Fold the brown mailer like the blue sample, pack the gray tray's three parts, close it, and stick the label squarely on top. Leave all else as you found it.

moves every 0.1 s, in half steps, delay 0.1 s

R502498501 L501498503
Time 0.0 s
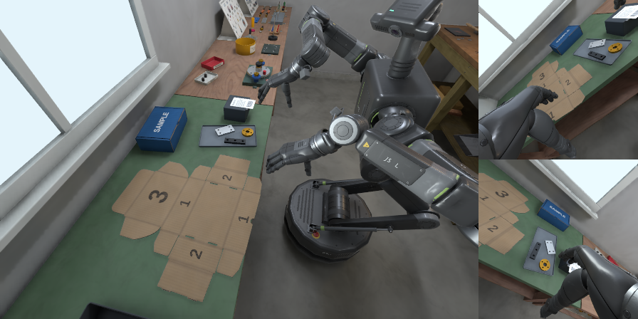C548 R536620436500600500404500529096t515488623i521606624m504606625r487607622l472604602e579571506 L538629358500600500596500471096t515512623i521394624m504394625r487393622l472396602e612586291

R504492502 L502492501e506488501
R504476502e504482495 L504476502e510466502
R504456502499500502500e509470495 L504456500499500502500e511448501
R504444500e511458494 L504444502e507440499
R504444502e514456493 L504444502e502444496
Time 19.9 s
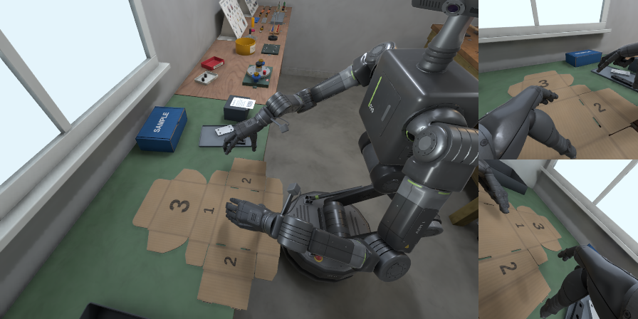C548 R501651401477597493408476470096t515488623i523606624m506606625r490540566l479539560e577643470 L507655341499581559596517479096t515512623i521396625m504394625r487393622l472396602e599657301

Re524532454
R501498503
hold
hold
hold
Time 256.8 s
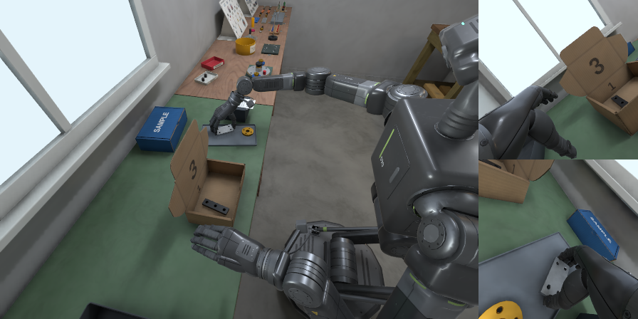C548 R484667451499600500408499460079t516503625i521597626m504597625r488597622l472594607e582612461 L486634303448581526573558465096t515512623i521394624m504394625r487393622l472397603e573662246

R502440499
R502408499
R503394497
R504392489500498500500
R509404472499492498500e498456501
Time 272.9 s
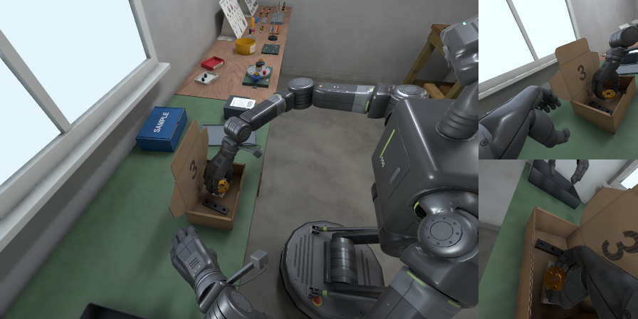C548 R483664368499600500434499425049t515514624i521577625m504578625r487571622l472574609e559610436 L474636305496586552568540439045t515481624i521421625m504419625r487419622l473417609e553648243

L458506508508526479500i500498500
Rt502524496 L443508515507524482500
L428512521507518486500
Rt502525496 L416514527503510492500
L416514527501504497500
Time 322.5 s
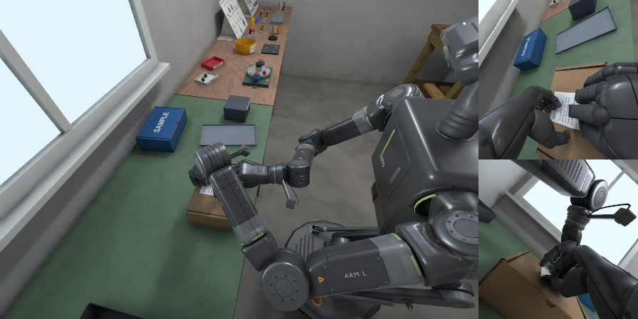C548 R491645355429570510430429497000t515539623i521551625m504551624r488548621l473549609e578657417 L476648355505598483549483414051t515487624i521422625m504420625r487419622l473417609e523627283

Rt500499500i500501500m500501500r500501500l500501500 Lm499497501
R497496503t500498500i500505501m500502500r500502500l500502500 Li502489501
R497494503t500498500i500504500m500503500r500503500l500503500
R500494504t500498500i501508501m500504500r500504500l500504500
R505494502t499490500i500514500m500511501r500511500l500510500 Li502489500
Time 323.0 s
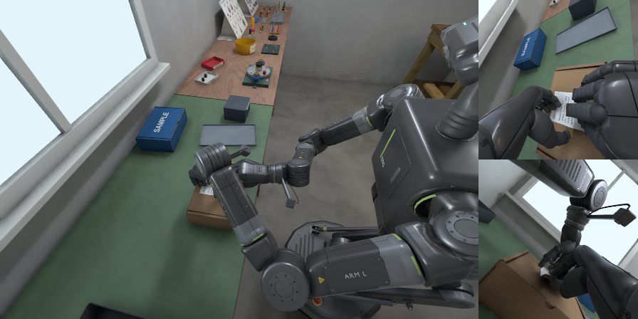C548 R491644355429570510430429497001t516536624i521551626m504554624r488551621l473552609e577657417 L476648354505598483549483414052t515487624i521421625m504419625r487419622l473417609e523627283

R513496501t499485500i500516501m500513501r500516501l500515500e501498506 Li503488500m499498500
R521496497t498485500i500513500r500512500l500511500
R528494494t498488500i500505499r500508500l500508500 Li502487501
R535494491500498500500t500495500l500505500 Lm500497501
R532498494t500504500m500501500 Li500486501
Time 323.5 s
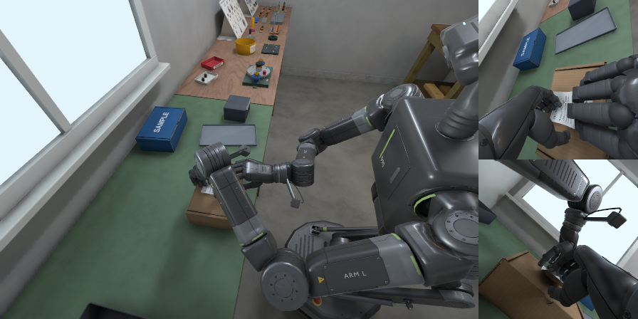C548 R495644355429570510430429497032t514520624i521567626m504566625r488567622l472568609e578657418 L477648355505598483548482414051t515487624i522422625m503419625r487419622l473417609e523627283

R535498495t500507500 Li500486501
R540496495 Li500486500
R533496496 Lm501499501
R519498498 Li500485500
Lm501500501
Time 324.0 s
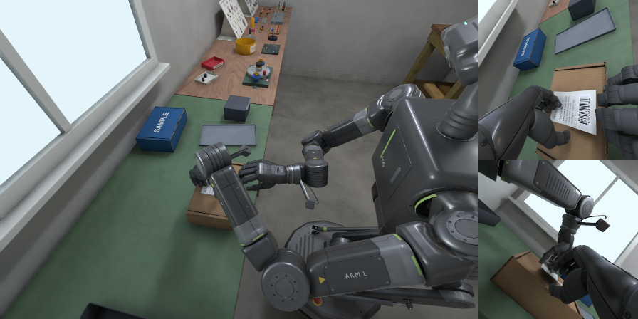C548 R504643353429569509430429497026t515526624i521567626m504567625r488568622l472570609e581660417 L477648354505598483548483414052t515487624i522421626m504418625r487419622l473417609e523627283

Li500485500
Li500484500
R496500502
hold
R495502502 Li500483499m500501500
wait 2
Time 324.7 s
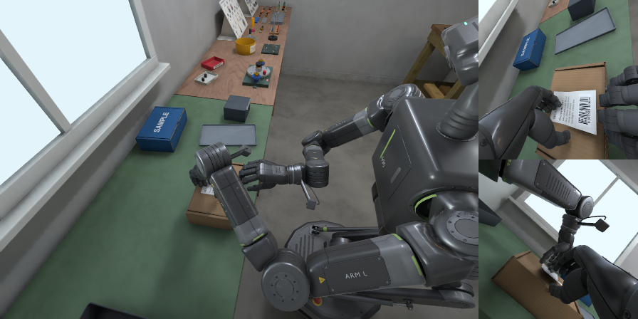C548 R504643353429569509430429497026t515526624i521567626m504567625r488568622l472570609e582660417 L477648354505598483548482414052t515487624i521421625m504419625r487419622l473417609e523627283

Li500483500
hold
Li500482500
R500500509497500499500e498496510 L501526497
R513490540492494493500e511492545 L502518499
R529478575486488489500e529486584 L502508504
R531466598487486486500e536474605 L502496505
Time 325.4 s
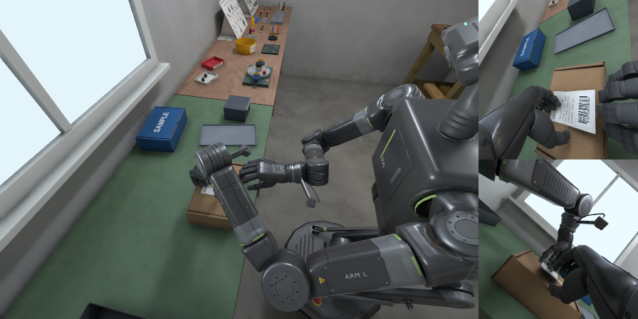C548 R506643355430571507429430497026t515526624i521567626m504567625r488568622l472570609e582660420 L477648354506598483548482414052t515487624i521420625m504420625r487419622l473417609e523627283

R526462602492486486500e536458609 L502486505
R518456599498486486500 L507478501i500490499
R517456597500486485500 L516470497i500504500
R517454596502484486500 L532474492i500513501
R516458589501486487500 L542482490i500514500
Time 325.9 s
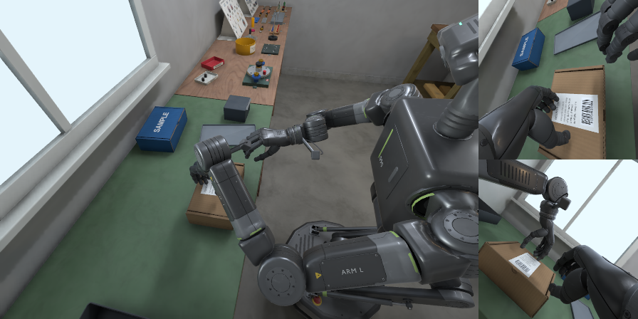C548 R511634380439579494421439492026t515526624i521567626m504567625r488568622l472570609e591649447 L478644355507598480548479415059t515487624i521405625m504420625r487419622l473417609e522625284

R508472558500492491500 L540494491i500509500
R504488523 L532500492
L517502494
R501500497500500500500 Li500501500
hold
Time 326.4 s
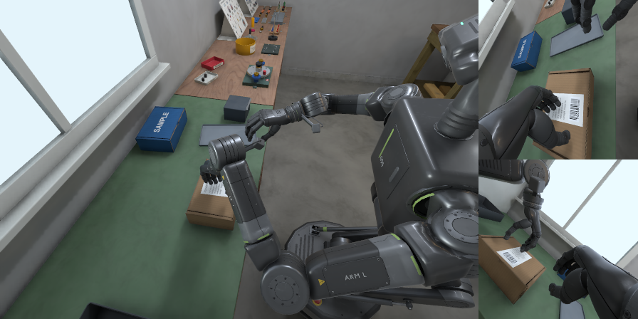C548 R513628392445583491418444486026t515526624i521567626m504567625r488568622l472570609e598639459 L486642353507598479548479415052t515487624i521419626m504420625r487419622l473417609e523627281

hold
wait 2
R503500497
R505498496
R505498496
hold
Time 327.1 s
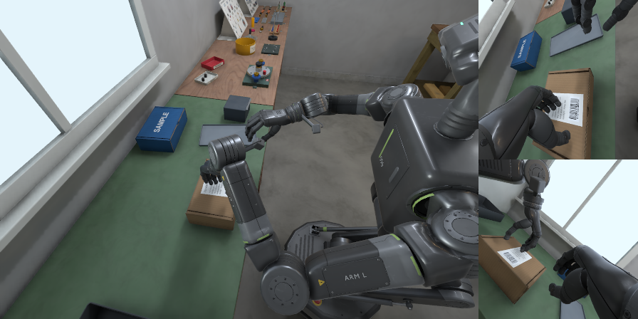C548 R514628392445583491418444486026t515526624i521567626m504567625r488568622l472570609e598639459 L486642353507598479548479415052t515487624i521420626m504420625r487419622l473417609e523627281

hold
L506510499
L508524499
L508538499
L505542498
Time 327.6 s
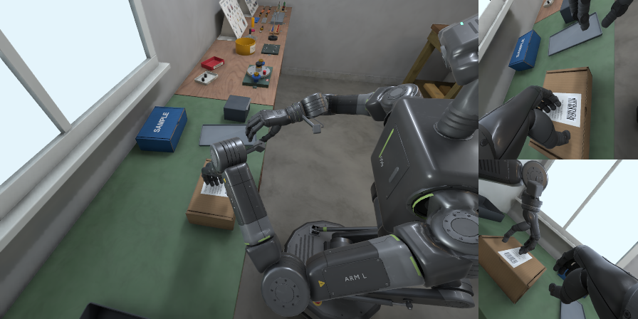C548 R514628392445583491418444486026t515526624i521567626m504567625r488568622l472570609e598639459 L487645353507598479548479415052t515487624i521420626m504420625r487419622l473417609e523628280

L503530497
L502516495
L502500495i501497500m500499500
L504482494i501497501
L511472495m500499500
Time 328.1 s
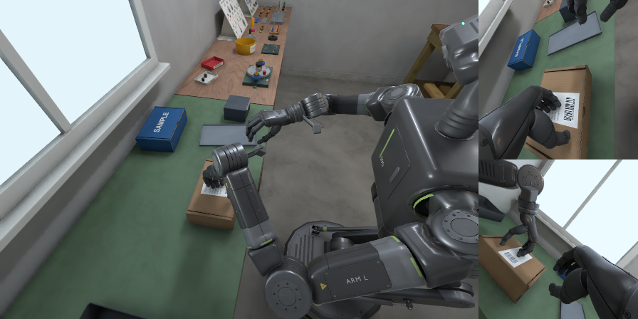C548 R514629392445583491418444486026t515526624i521567626m504567625r488568622l472570609e598639459 L487647353507598480548479415052t515487624i521419625m504420625r487419622l473417609e524630279

R504496498 L523468496
L542484492i500501500
L550502489
L537528490
L515544495
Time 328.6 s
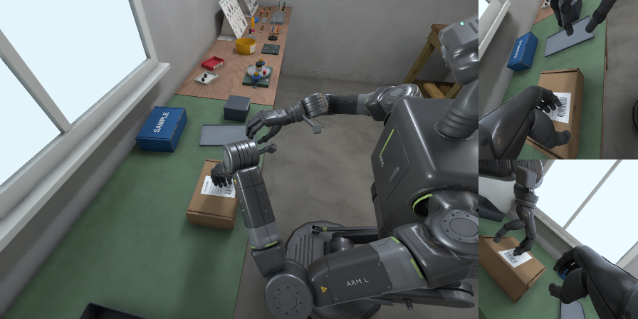C548 R514628392445583491418444486026t515526624i521567626m504567625r488568622l472570609e598639459 L495645352507598480548479415052t515487624i521419626m504419625r487419622l473417609e525630278

L504536498
L503514497
L503488497i500497500e494486501
L503458492
L502434475503498501500
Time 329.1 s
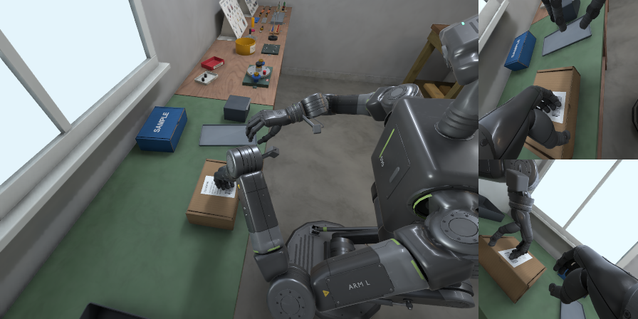C548 R514628392445583491418444486026t515526624i521567626m504567625r488568622l472570609e598639459 L496647352507598480548479415052t515487624i521420625m504419625r487419622l473417609e526633276

L505426452509494505500
L505444428516488511500i500501500
L505462412522482514500
L503474404527480516500
L501478405529480516500
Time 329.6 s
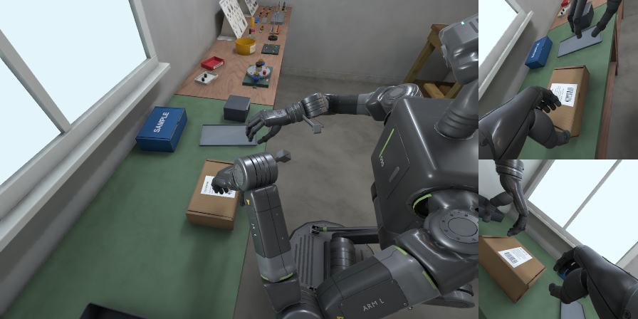C548 R514628392445583491418444486026t515526624i521567626m504567625r488568622l472570609e598639459 L496634337500600493557494418052t515487624i521420625m504419625r487419622l473417609e528629264

L501478405529480516500
L503480413526480515500
L503484444516488511500
L503492477
L502498499
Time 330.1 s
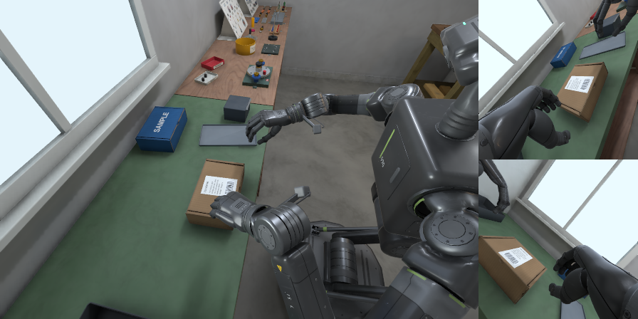C548 R514628391445583491418444486026t515526624i521567626m504567625r488568622l472570609e598639459 L496629318488599512568517428052t515487624i521420625m504419625r487419622l473417609e544633239

hold
hold
hold
hold
L503498501
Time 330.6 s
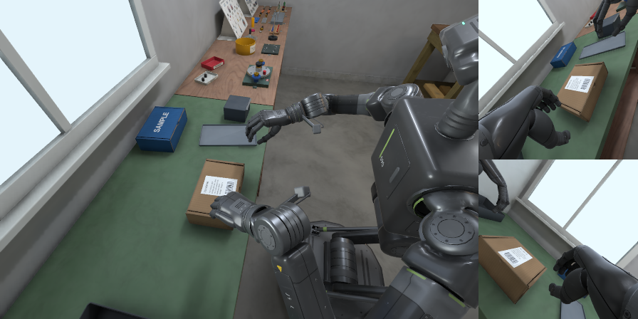C548 R514628392445583491418444486026t515526624i521567626m504567625r488568622l472570609e598639459 L496629318488599512568517428052t515487624i521420625m504419625r487419622l473417609e544633239

hold
hold
hold
hold
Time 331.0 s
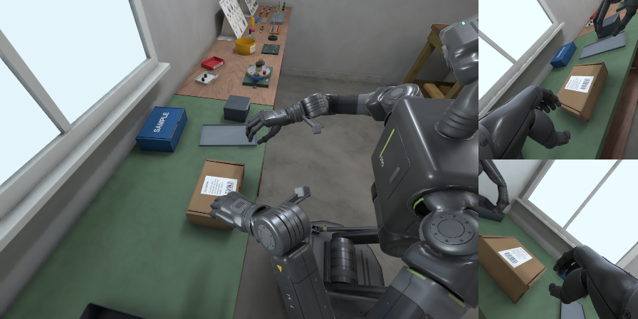C548 R514628392445583491418444486026t515526624i521567626m504567625r488568622l472570609e598639459 L496629318489599512568516428052t515487624i521420625m504419625r487419622l473417609e544633239

hold
L503498501
done
